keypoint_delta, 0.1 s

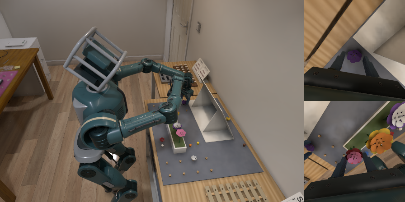R 146 845 958, -8 100 4, -38 1 -93, 49. L 264 960 1150, 0 100 0, 62 0 -78, 54. Base. Camera 1000, 1 64 77, 100 -2 0

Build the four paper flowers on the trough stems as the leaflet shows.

R500500500 L500504500500500500500500500 B500500500
